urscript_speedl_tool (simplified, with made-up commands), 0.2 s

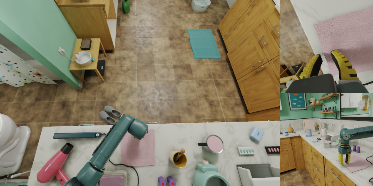R -5 754 41, 0 100 3, -1 3 -100, 31. Base. Camera 775, 0 93 36, 100 0 0

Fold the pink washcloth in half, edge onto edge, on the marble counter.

speedl(in_tool([-0.001, -0.007, 0.057, 0.00, 0.00, 0.00]), a=5)
rq_move(172)
set_base([0.000, 0.000, 0.00])
